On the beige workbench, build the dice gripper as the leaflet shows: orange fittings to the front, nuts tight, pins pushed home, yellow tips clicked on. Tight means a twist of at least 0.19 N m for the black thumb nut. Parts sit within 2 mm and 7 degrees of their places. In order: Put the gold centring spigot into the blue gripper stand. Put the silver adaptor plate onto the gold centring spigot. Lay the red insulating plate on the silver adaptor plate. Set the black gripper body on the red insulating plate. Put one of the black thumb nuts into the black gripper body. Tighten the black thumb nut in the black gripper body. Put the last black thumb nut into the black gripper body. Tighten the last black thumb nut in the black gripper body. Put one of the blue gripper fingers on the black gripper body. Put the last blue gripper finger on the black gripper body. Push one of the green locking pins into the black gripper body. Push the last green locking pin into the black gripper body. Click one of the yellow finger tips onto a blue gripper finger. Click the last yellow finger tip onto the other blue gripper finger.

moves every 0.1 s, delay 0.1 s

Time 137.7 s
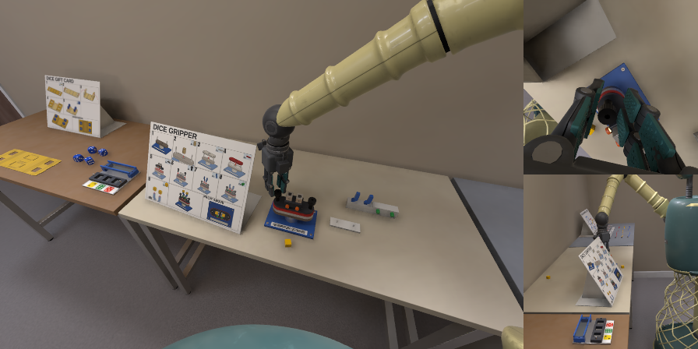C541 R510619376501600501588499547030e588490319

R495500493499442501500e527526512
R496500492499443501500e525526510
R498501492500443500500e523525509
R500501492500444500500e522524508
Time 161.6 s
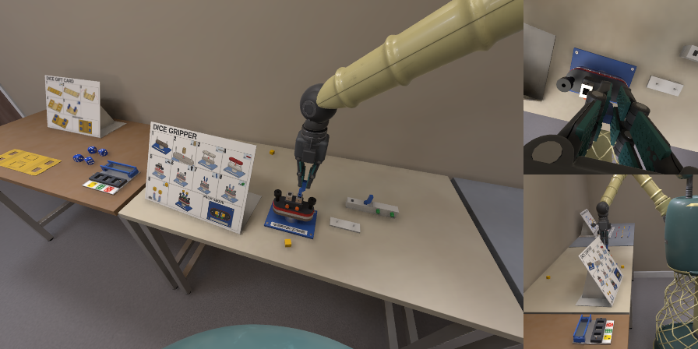C541 R532605370501600501595499469011e598477298

R500503499
R500504500
R499505500
R499506500
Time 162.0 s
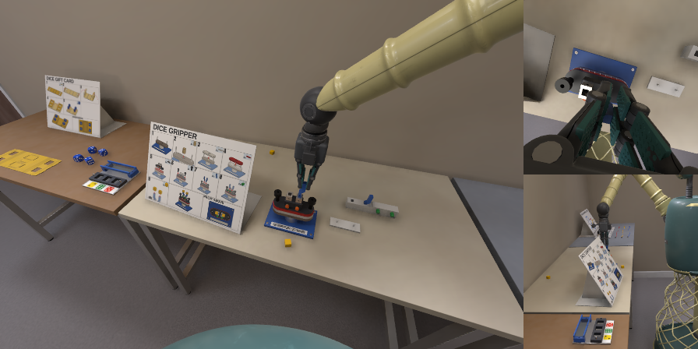C541 R532606370501600501595499469011e598477298

R500506500
R500505500
R500505500
R500506500
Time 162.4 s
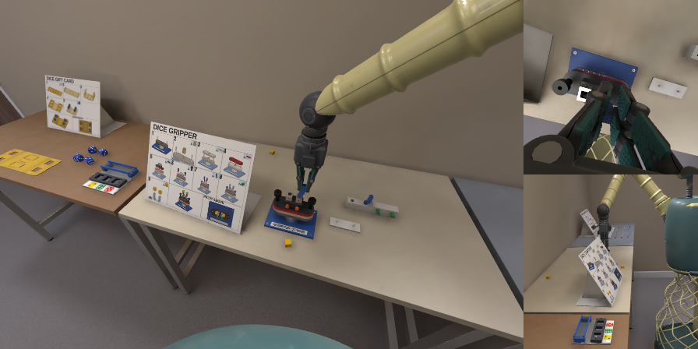C541 R532609370501600502595500469011e597477300

R500506500
R500504500e502502503
R500500500
hold
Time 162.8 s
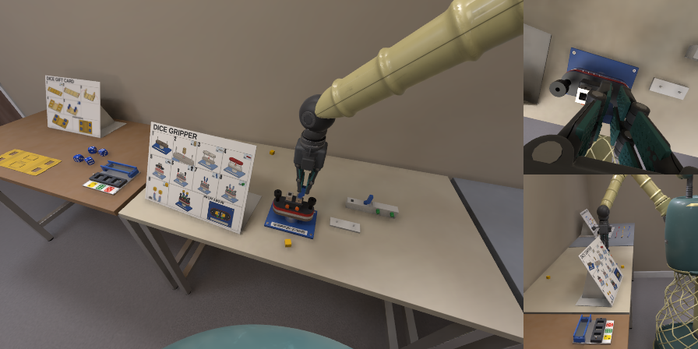C541 R533611370501600502595500469011e597478301

hold
hold
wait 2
R499500500500500500517
hold
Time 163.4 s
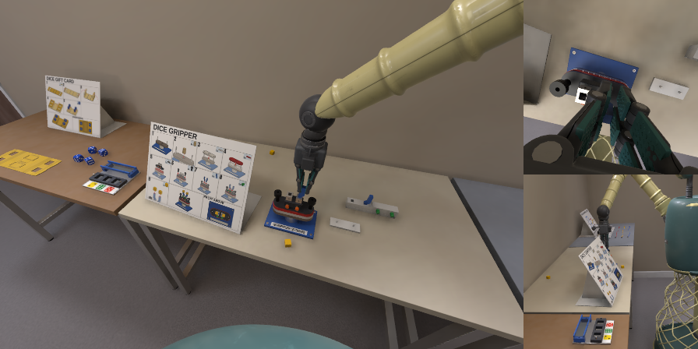C541 R533611370501600501595500469012e597478301

hold
hold
hold
R500495500
R500489500
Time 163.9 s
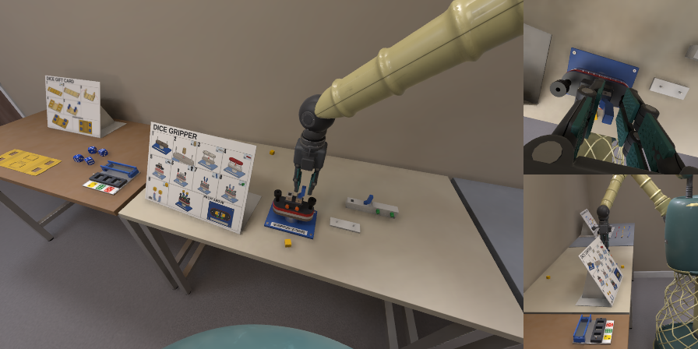C541 R532611370501600501595500469028e597478301

R500486499
R500486499
R504483501
R511480503
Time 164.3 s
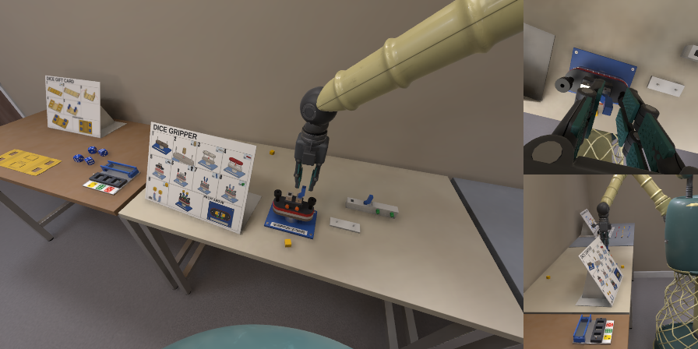C541 R533605370501600501595500469028e598476298

R524486505
R538498508
R548511510e533514494
R554520511e536519497
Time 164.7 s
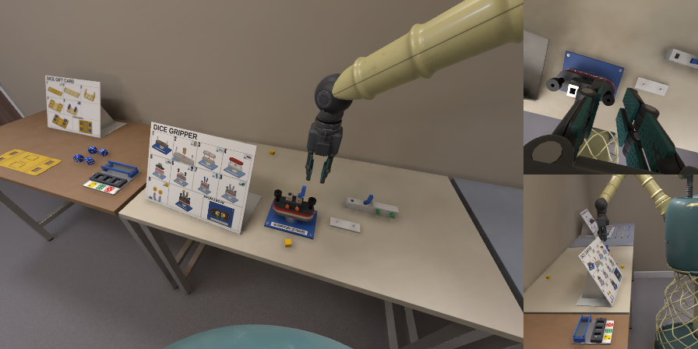C541 R543600372501600501595500469028e606477293

R556524511
R556524511499500500500
R555524511e532522499
R556525512500500500500e532523499
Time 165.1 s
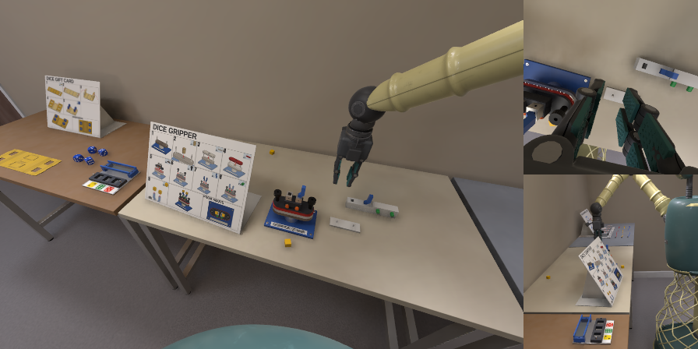C541 R567609377500600500595500469028e621485292

R555526511e528522499
R551526510e524521501
R538523507e517518503
R524520505
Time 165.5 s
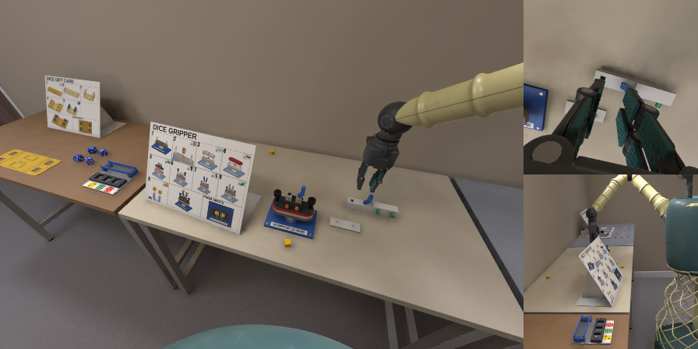C541 R591621381499600500595501469028e634496291

R511513503
hold
hold
R499499499
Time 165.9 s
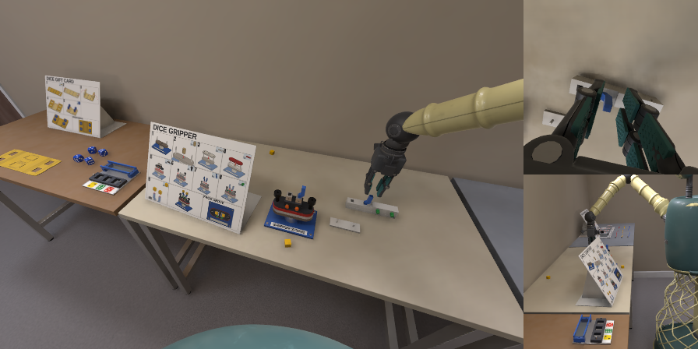C541 R598627383500600500595500469028e637499293

hold
R500505500
R500512500499499500500
R499516500
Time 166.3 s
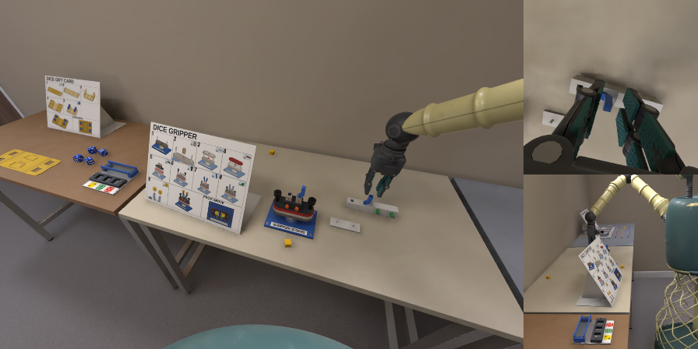C541 R598628383500600500595500469028e636499293

R499516500
R499511499
hold
hold
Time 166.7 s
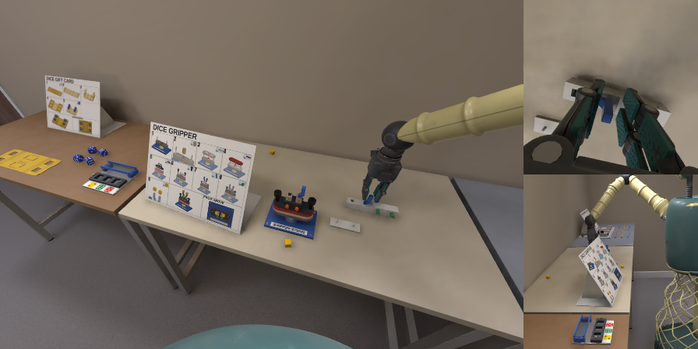C541 R598634383500600499595500470028e636502297

R500499500
hold
R500500500501500500478
hold
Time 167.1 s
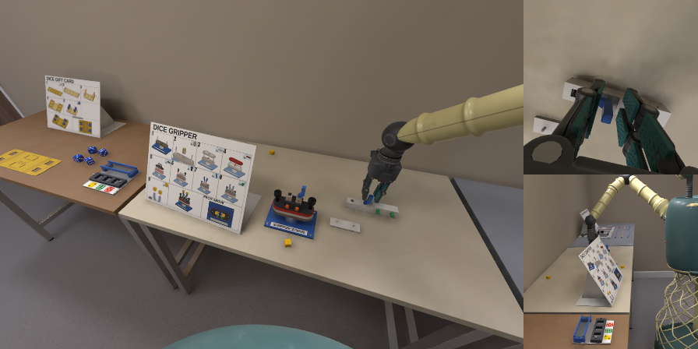C541 R598634383500600500595500470028e636502297

R499499500500500500500
hold
hold
hold
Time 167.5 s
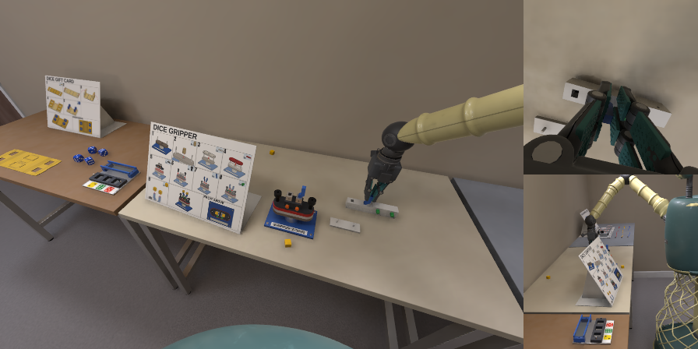C541 R598634383500600500595500470011e636502297

R500494500
R500488500e503498493
R500485499e503497492
R498485499e501495493
